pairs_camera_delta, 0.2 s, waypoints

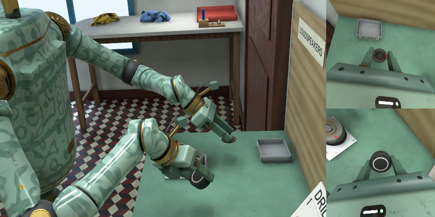R 93 174 997, 66 53 53, 69 -14 -71, 55. L 197 76 1189, 77 63 11, -23 43 -87, 38. Base. Camera 1490, -7 -90 -43

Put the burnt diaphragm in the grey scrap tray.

R: position x=+0 y=+0 z=+0 grip=-10 | L: position x=+51 y=-7 z=+7 rotation rx=+0.1 ry=+3.4 rz=+1.1 grip=-3 | base forward=+0 left=+0 turn_left=+0.0
